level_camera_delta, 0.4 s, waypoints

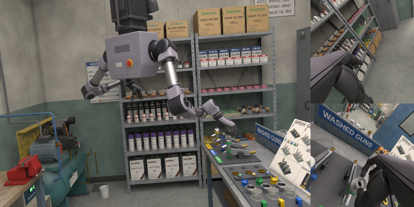R 416 437 1503, -3 100 1, 99 3 -16, 16, tips 15 24 109, 23 66 110, 5 45 63, -12 42 56, -28 39 52. L -169 220 2093, 0 100 0, -61 0 -79, 96, tips 15 12 123, 26 -105 124, 5 -106 125, -16 -106 122, -40 -102 103. Base. Camera 583, -1 13 99, 100 8 0

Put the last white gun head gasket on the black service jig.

R500509501499501499485t501508497i499492497m500500500r500500500l500500500 L500500500 B500500500
